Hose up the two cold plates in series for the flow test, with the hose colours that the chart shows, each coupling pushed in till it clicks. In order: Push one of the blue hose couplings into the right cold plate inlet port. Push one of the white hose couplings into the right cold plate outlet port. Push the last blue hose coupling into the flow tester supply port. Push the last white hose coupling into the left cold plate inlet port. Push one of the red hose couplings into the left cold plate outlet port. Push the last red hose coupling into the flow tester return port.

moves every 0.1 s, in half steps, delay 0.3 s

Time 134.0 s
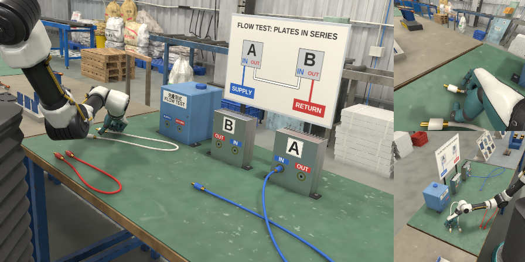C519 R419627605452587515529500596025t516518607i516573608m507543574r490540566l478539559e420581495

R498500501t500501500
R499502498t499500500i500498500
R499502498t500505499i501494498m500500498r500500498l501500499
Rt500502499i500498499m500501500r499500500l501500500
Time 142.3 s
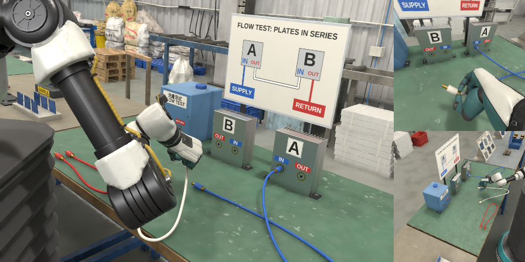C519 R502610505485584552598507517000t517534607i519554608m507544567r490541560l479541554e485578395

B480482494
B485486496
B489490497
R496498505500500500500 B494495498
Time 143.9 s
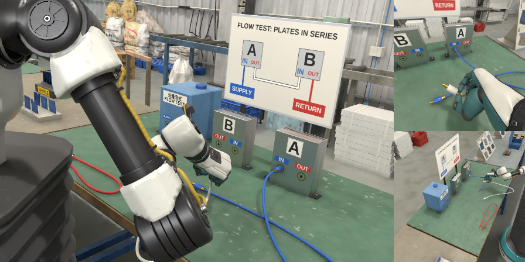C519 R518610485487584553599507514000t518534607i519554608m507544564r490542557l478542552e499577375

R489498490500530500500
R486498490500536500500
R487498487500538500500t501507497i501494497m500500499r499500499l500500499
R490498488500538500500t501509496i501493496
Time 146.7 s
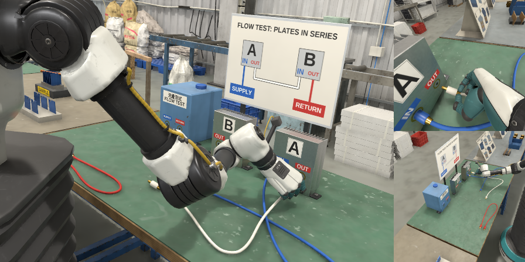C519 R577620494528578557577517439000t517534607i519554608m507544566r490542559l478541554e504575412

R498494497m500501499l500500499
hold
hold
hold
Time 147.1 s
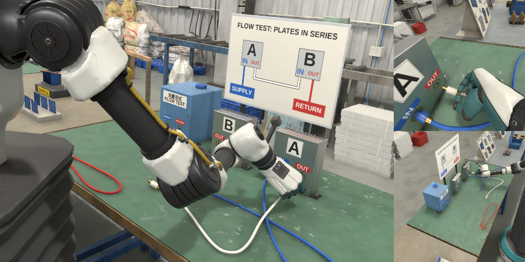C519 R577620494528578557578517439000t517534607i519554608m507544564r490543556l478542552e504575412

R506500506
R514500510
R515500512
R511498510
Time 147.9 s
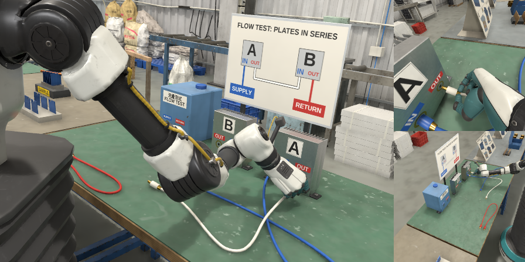C519 R580621496527578557577517439000t517534607i519554608m507545563r490543556l478542551e503574416

R505498508t501506497i501495497m500500501r500500501l501500501
R505496508500500500500m500499503r500499502l501499502
R501488509496500505500m499499504r500499503l501499503
R497480507489500509500r500499503
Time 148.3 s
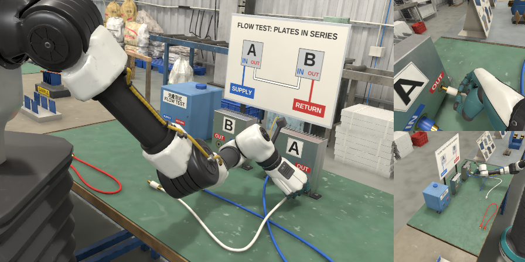C519 R581622497527578556577517439000t516534607i519554608m507545563r490543556l478542551e503574418

R497474507486500511500t502507497i501494497
R494478502483500514500t502505498i501495498m500500501l500500501
R495478503484500513500m500500502r500500501
R498478504488502510500l501499501
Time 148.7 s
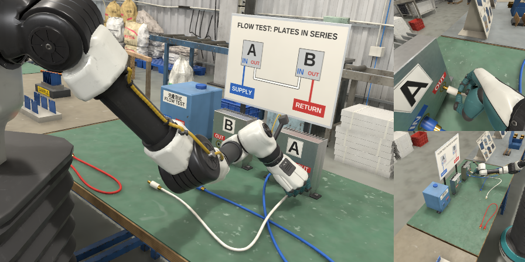C519 R581621498524582553577518438000t516534607i519554608m506544567r490542559l478541554e503573421

R499484506493502507500t501506497i501494497
R502490506t501507497
R502492506i501493496
Rt501508496i502492496m500500499r500500499l500501499
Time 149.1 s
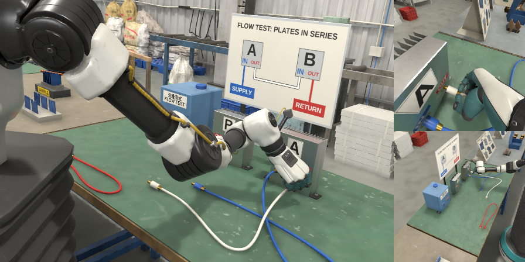C519 R580618497517588544574518435000t517534607i519554608m506544568r490542561l479540555e504569427

hold
Rt501509495i502491495m500501498r500500498
hold
Rt501510495i501490494m500501498l500500499
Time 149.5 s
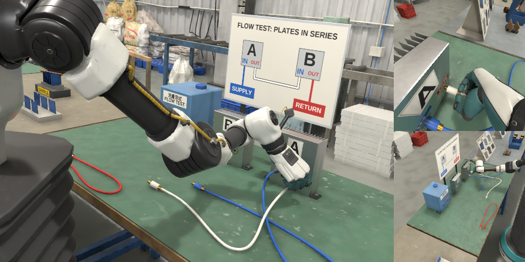C519 R580618498516589543574518435000t517535607i519554609m506544568r490542560l479540555e504568429

Rt501511494i501489493r500501499
R498490508502498499500
R503486515t500512493i498488492m500500498r500501498l500501498
R503490512
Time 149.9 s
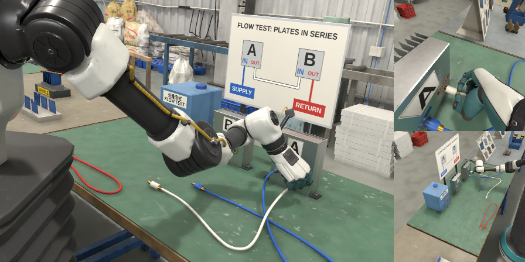C519 R581618497516589542574518435000t519534607i523555609m506545566r490542559l478541554e504568429

R506488513t502513493i503487492
R507488515
R508490516
R506494517
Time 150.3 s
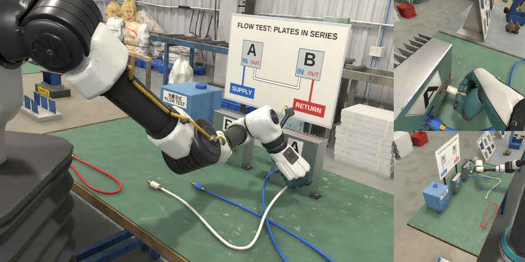C519 R581617499516589543574518435000t517535606i519555609m506545564r490543557l478541552e504567430

R506494520
R506492520
R503488515
R504484517
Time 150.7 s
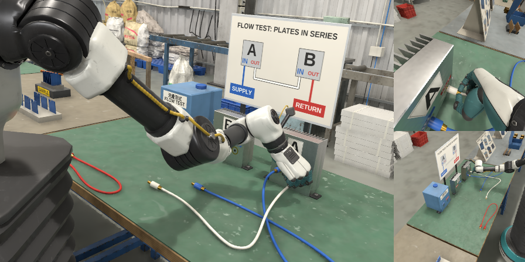C519 R582617499516589543574518435000t517535606i519555609m506545564r490543557l478541552e503566432

R506484517
R506486517
R508488519
R509490521
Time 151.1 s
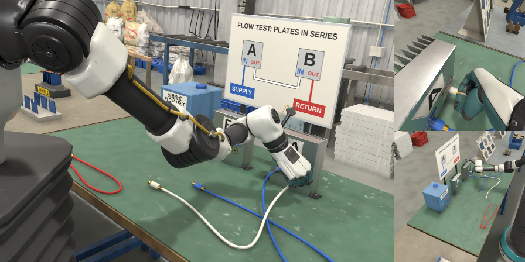C519 R582617500516589542574518435000t517536606i519555609m506545564r490543557l478541552e503566434

R507490522
R504492514
R501494504
R498496497
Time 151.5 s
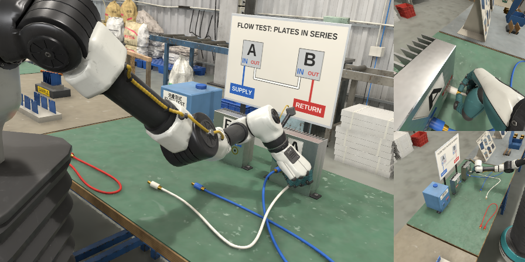C519 R582617500516589542574518435000t517536606i519555609m506545564r490543557l478541552e503565435

R494496494
R494496494
hold
Rt501510495i502489493m500500499r499501499l500500499
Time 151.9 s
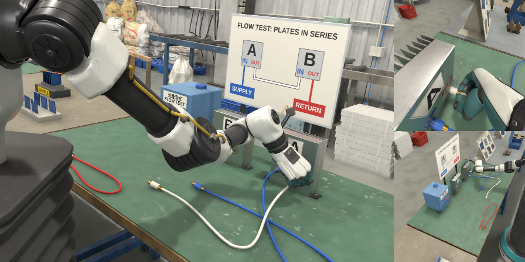C519 R582617500517588544574518435000t517536606i519555609m506545564r490543557l478541552e504567432

Rt501512494i503488492
Rt501512493i502487491
R496494498
hold
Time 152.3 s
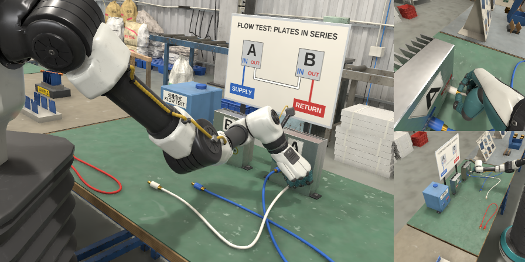C519 R582618499516589543574518435000t519535606i521555609m506545563r490543556l478542551e504567431

Ri502487492
Rt500507496i501493494m500500502r500499502l501500501
Rt499499499i499504498m500498507r501497504l501498506
Rt499492501i498512499m500499507r500498506l501498505
Rt499490501i498513499m500500506r500499504l501498507
Rt499490502m500500503r500500502
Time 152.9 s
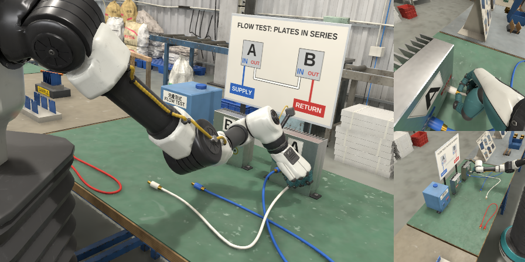C519 R582617499516589543574518436000t518536606i519555609m506545563r490543556l478541551e504567430

Rt500496500i500503500m500500505r500500502
Rr500500502
R499496498t500501499r500500502
Rr500500502
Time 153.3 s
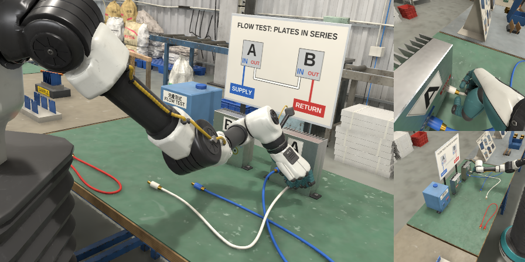C519 R581617499516589543574518436014t517527607i517567607m506544571r490541562l479539558e504567430

R498492497
R493476493501500497500r500500502
R487462487501498497500r500499501
R480454480501494494500
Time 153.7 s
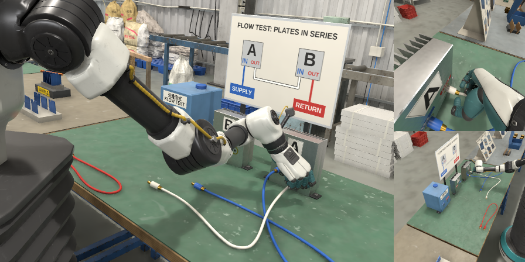C519 R581617499516589543574518436015t517526607i518568608m506543575r490541565l479539559e504567430

R473452470503490493500
R463458457505482492500
R456464450503474491500
R453470450503472491500
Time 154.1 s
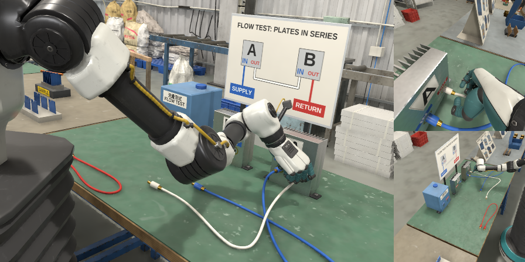C519 R579610496518588544577516438014t517526607i518568608m506543575r490540566l479539559e506569424

R457476456505476492500
R468482469504480495500
R477488479503486498500
R487492492
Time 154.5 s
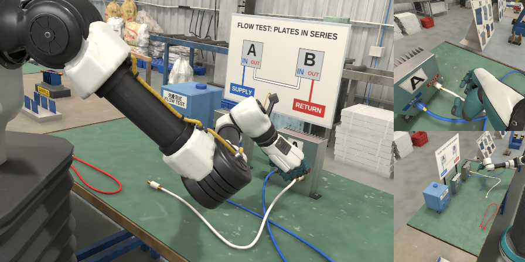C519 R570604487516585550587512452014t517526607i518568608m506543575r490540566l479539559e515567400

hold
R498498501
hold
hold
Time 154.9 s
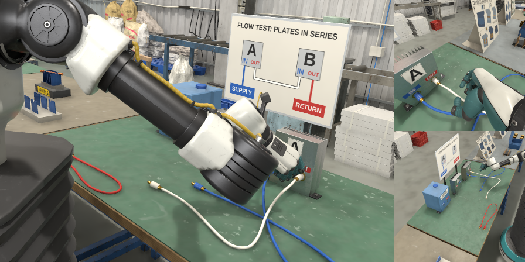C519 R566602483514584553590511459014t517526607i518568608m506543575r490540566l479539559e522557388

hold
R487502502499488498500
R474506505499478498500
R461512506501468497500
R455514508501464497500
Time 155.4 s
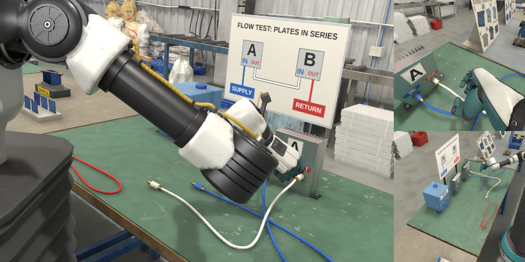C519 R566602483513584553591511459014t517526607i518568608m506543575r490540566l479539559e522557388

R452516507501460497500
R453516509501460497500
R453516509501460497500
R454516511501460497500
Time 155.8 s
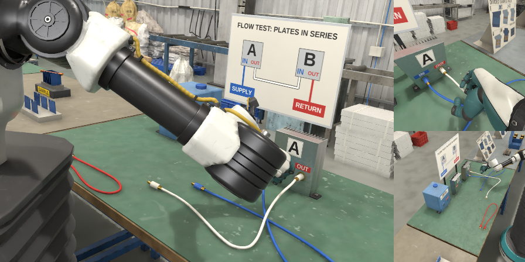C519 R558605484503584554598509481014t517526607i518568608m506543575r490540566l479539559e524553384

R453516509501460497500
R453516509502460496500
R453516509502460496500
R454516511503462498500
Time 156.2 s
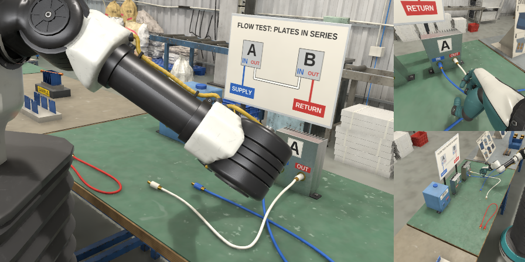C519 R548609486489584553599507510014t517526607i518568608m506543575r490540566l479539559e525550379

R454518511503462498500
R454518511503460498500
R454516511501460497500
R454516511502462499500
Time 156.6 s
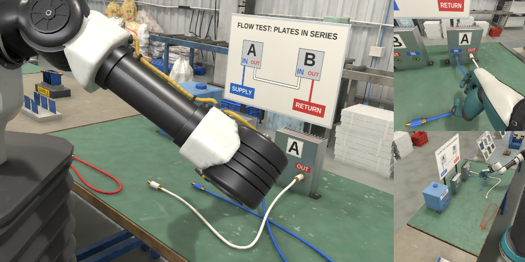C519 R538613488476583550593504537014t517526607i518568608m506543575r490540566l479539559e523552376

R453514512503462498500
R456514509503464498500
R467510507502472499500
R477506505502482499500
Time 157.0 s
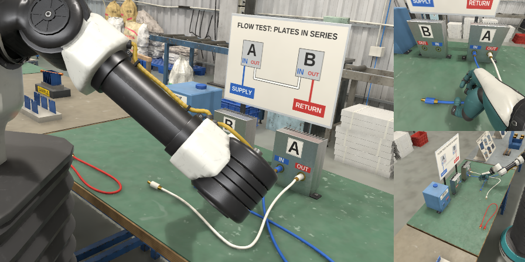C519 R529617490464583543579502562014t517526607i518568608m506543575r490540566l479539559e520557375

R488502503502490499500
R496498501500496500500
hold
hold
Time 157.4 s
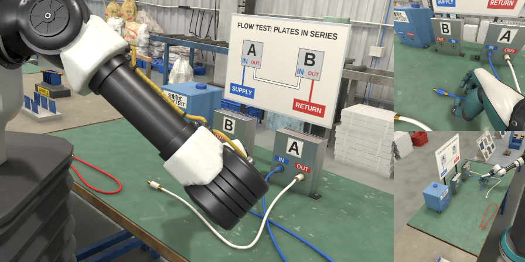C519 R522620491458583537567500575014t517526607i518568608m506543575r490540566l479539559e517561376

hold
hold
R482512516497502495500
R466526532493502493500
R461532535493500493500
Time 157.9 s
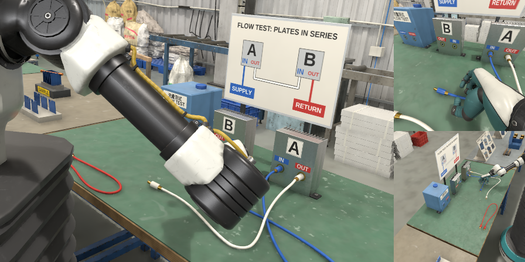C519 R522620491458583537566500575014t517526607i518568608m506543575r490540566l479539559e517560376

R470530527496500493500
R480530518
R488524510499500498500
R493514504
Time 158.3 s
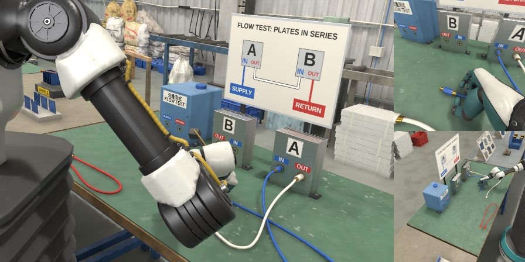C519 R517625496462586534566500575014t517526607i518568608m506543575r490540566l479539559e507573381

hold
hold
hold
Rt500501500i500499500r500500501
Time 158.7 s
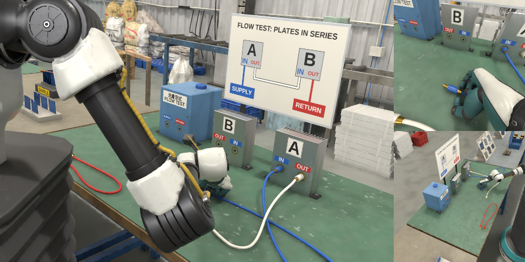C519 R515630498463587533566500575014t517526606i518568608m506543575r490540566l479539559e500579385

R497500499t500505500i500495500
R497502499
Ri500495500
R498502501i501495500
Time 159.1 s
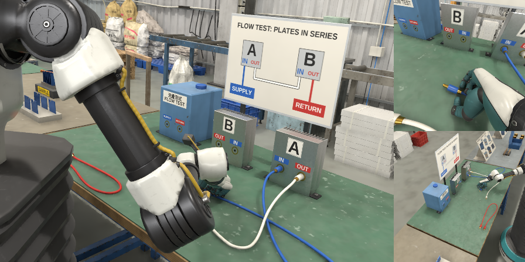C519 R515630498463587533566500575014t517527606i518567608m506543575r490540566l479539559e500579385

Rt500501500i501495500
Rt500497500i501495500
Ri500497500
Rt500503499i500496498m500500499r500500499
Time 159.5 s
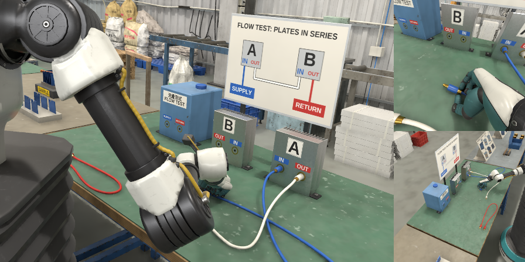C519 R515630498463587533566500575006t518531606i518561608m506543575r490540566l479539559e500579385

Rt500509497i501493496m500500497r500500497l500500498
Rt501513495i502490494
Rt501511495i502491495m500500497r500500497l501500497
Rt501510496i502491496m500500497r500500497
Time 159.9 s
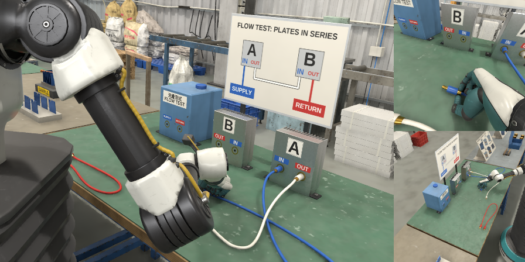C519 R515630498463587533566500575004t518531606i519557607m506543574r490540565l479539559e500579385

Rm500500497l501501497
Rt501510495i501490495m500500497r500500497
Rt501511495m500500497r500500497l500500498
Ri499489494m500500497l500500498
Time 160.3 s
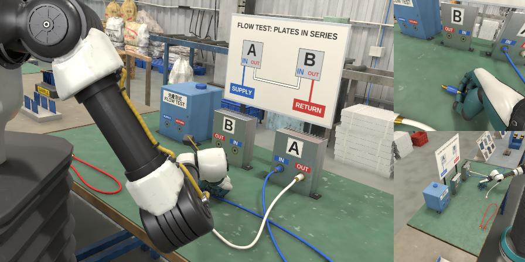C519 R515630498463587533566500575000t518535605i521555607m506543570r490540562l479539556e500579385

Rm500500497r500501498l500500498
hold
Rm500501497r500501498l500501499
hold
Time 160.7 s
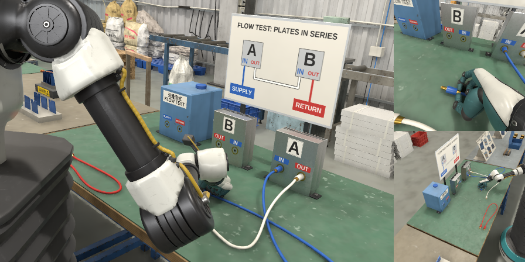C519 R515630498463587533566500575000t518535606i522555607m506544566r490540559l479540553e500579385

hold
R498476501500502500500m500501499r499501499l500501499
R497452502500506500500
R496436505499516503500t501510495i500490495r499502499l500501499
R494438506499526506500t500507497i499494497
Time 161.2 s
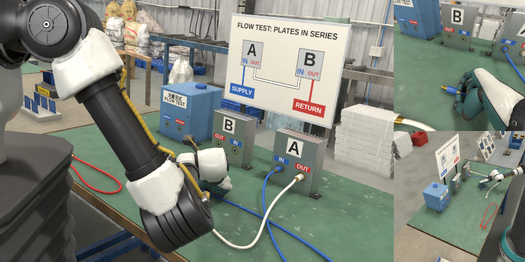C519 R515630498463587533566500575000t518535606i521555607m506544563r491541557l479541552e500579385

R494450509501532504500t500506497
R495464510501534504500t500508496i498493496r500501500
R495474510501534504500t501509496i500492495
R494476509501534504500t501506497i501494497
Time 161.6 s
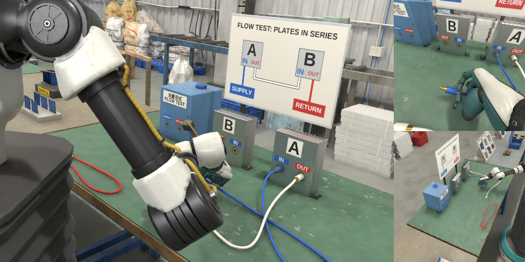C519 R515619499465586536574502567000t518535606i522555608m506545562r490542556l478542551e503577384

R494476509501532504500
R494478509501528504500
R495484508501522504500
R496488505499516503500
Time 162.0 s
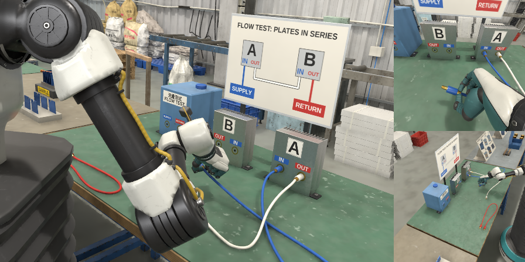C519 R514613501472585545588504547000t517535606i519555608m506545562r490543556l478542551e497581387

hold
R497496499500502500500
hold
hold
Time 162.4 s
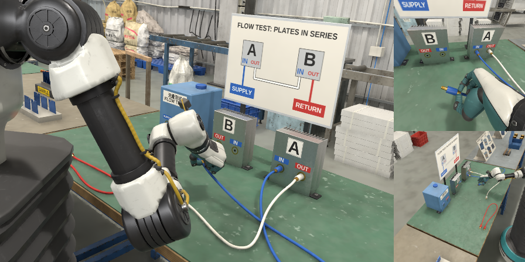C519 R514610502477584549594507532000t517535606i519555608m506545562r490543556l478542551e491585392

hold
B501501499
B504506498
B508512495
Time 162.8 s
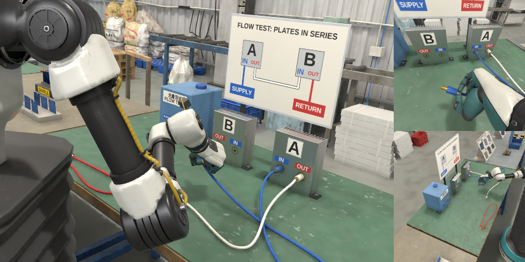C519 R514610502477584550595507531000t517535606i519555608m506545562r490543556l478542551e491585392

B513518492
B518524489
B522530487
B526535485
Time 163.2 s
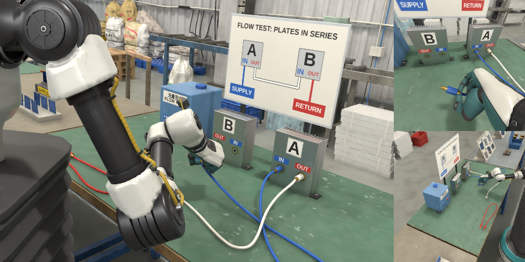C519 R512610503478584550595507530000t517535606i519555608m506545562r490543556l478542551e488585393

B530540483
B534545481
B536548479
B538551478
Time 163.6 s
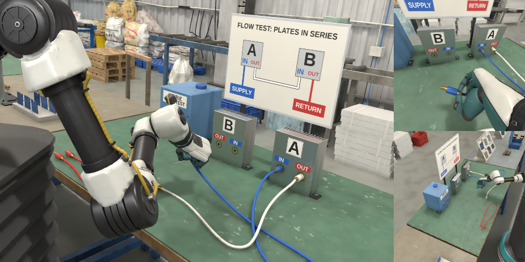C519 R503610510480584551596507526000t517535606i519555608m506545562r490543556l478542551e476586400

B540554476
B542556475
B544558475
R499498503 B544558475
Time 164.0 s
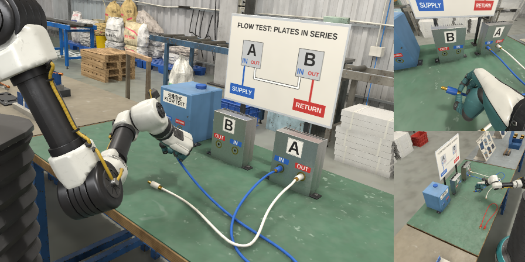C519 R491610521483584552598507520000t517535606i519555608m506545562r490543556l478542551e457585413

B544558475
B544558474
B542556475
B540554476
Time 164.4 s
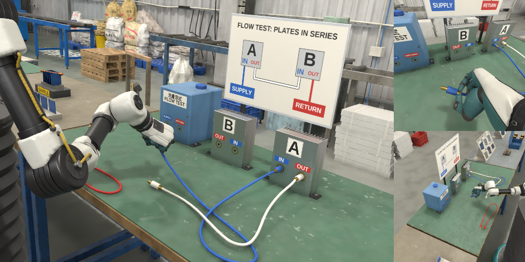C519 R477610535487584553599507513000t517535606i519555608m506545562r490543556l478542551e436585429

B539552478
B537548479
B533544481
B529540482
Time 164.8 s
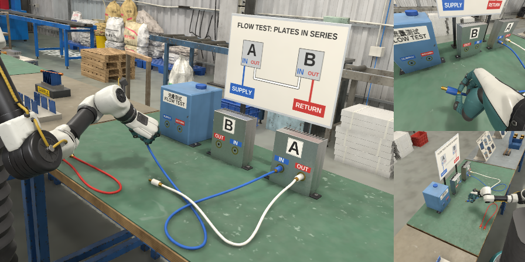C519 R465610550491584554600507506000t517535606i519555608m506545562r490543556l478542551e416585447

B526536484
B522530487
B518525490
B514518492
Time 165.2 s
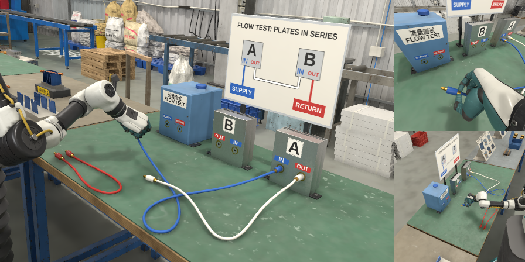C519 R456610562494584554600507500000t517535606i519555608m506545562r490543556l478542551e401585462

B509512495
B504506497
hold
hold
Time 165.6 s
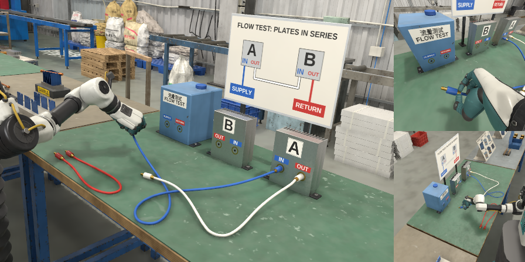C519 R452610568496584554600507497000t517535606i519555608m506545562r490543556l478542551e393585471

hold
hold
hold
hold
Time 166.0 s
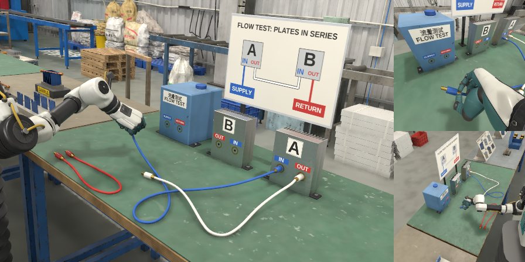C519 R452610568496584555600507497000t517535606i519555608m506545562r490543556l478542551e392585472

hold
hold
R501500509501510502500
R502504518501520502500
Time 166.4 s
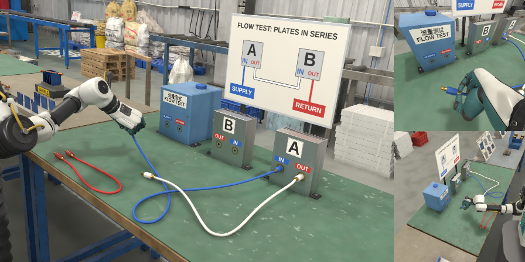C519 R452610568496584554600507497000t517535606i519555608m506545562r490543556l478542551e392585473

R501506528502530503500t501507497
R503506534502534503500
R502508537502538503500
R502508537502538503500t502508496i501492496
